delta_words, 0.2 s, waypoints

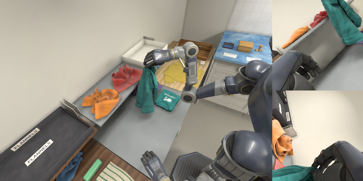R 31 453 640, -69 66 31, -71 -52 -47, 0, tips 16 47 121, 22 59 125, 4 59 124, -13 55 122, -27 56 109. L 19 755 232, -27 82 51, 38 57 -73, 40, tips 15 -19 124, 21 -74 125, 4 -74 125, -13 -75 122, -28 -77 109. Base. Camera 978, -6 71 70, 100 8 0

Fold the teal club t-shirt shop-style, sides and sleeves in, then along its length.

R right 2 down 6 away 8 tipaway 12 ccw 10 tipright 3 open 1t501509496i498490497m500498499r500501500l500500500 L right 0 open 1t500500500i500500500m500500500r500499500l500499500 B500500500
